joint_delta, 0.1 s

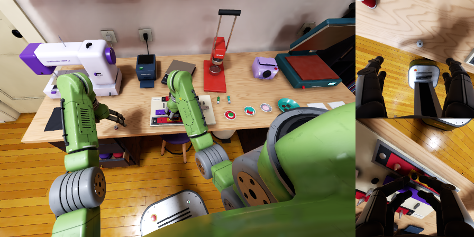R joints -1 -8 53 77 120 150 15, 513 -180 48, 13 4 -99, -26 97 0, 17, tips 18 -17 146, 18 16 146, -18 14 145, -18 -14 146. L joints -6 -5 85 31 123 144 -141, 535 146 95, 0 0 -100, 0 -100 0, 126, tips 18 74 147, 18 -74 147, -18 -74 147, -18 74 147. Torso joints 606. Camera 99 -26 680, 51 -21 -84, -37 -93 0

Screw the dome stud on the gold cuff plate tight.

R512474562442551488224501t500500500i500501500m500503500r500496501
